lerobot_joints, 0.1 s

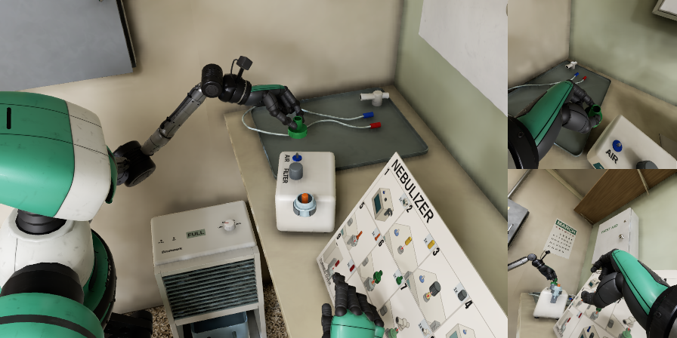R joints 32 38 -2 99 140 -61 -53, 516 -163 192, 8 96 -26, 31 22 92, 29, tips 15 17 124, 15 77 125, 6 44 74, -10 40 66, -21 39 60. L joints 30 47 16 118 48 -79 73, 573 361 163, 52 -55 -65, -72 -69 1, 6, tips 15 -33 124, 15 -63 125, 6 -45 63, -10 -41 57, -22 -41 51. Torso joints 174. Base. Camera 363 -643 867, 8 77 -64, 99 -15 -7
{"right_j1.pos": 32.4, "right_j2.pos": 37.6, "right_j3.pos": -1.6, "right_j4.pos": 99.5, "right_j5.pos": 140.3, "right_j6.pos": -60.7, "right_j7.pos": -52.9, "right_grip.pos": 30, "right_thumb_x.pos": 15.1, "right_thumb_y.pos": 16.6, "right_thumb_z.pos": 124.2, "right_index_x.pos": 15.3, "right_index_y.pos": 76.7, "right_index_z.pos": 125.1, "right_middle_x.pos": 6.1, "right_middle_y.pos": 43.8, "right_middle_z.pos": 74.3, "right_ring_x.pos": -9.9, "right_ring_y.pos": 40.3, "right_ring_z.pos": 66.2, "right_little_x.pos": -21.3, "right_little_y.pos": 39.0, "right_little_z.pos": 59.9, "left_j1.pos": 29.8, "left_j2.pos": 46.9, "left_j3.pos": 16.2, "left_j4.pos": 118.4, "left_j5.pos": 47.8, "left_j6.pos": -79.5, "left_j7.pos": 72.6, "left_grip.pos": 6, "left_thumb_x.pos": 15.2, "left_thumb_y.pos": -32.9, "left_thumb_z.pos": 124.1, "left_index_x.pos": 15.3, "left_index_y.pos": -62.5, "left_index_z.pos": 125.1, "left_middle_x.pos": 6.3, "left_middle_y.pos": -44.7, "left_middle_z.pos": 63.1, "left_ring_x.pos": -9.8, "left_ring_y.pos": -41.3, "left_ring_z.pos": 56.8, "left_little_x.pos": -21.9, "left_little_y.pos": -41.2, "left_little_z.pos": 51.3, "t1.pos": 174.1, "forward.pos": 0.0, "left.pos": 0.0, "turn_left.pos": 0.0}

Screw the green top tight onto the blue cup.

{"right_j1.pos": 32.4, "right_j2.pos": 37.6, "right_j3.pos": -1.5, "right_j4.pos": 99.6, "right_j5.pos": 140.3, "right_j6.pos": -60.7, "right_j7.pos": -52.8, "right_grip.pos": 30, "right_thumb_x.pos": 15.2, "right_thumb_y.pos": 16.5, "right_thumb_z.pos": 124.3, "right_index_x.pos": 15.3, "right_index_y.pos": 76.3, "right_index_z.pos": 125.2, "right_middle_x.pos": 6.1, "right_middle_y.pos": 43.8, "right_middle_z.pos": 74.9, "right_ring_x.pos": -10.0, "right_ring_y.pos": 41.0, "right_ring_z.pos": 65.9, "right_little_x.pos": -21.0, "right_little_y.pos": 38.7, "right_little_z.pos": 60.3, "left_j1.pos": 38.8, "left_j2.pos": 49.7, "left_j3.pos": 9.0, "left_j4.pos": 122.8, "left_j5.pos": 46.1, "left_j6.pos": -86.3, "left_j7.pos": 82.1, "left_grip.pos": 0, "left_thumb_x.pos": 19.4, "left_thumb_y.pos": -60.1, "left_thumb_z.pos": 112.9, "left_index_x.pos": 20.1, "left_index_y.pos": -35.1, "left_index_z.pos": 113.3, "left_middle_x.pos": 6.3, "left_middle_y.pos": -44.8, "left_middle_z.pos": 63.0, "left_ring_x.pos": -9.9, "left_ring_y.pos": -41.8, "left_ring_z.pos": 56.3, "left_little_x.pos": -21.8, "left_little_y.pos": -42.0, "left_little_z.pos": 50.4, "t1.pos": 173.5, "forward.pos": 0.0, "left.pos": 0.0, "turn_left.pos": 0.0}
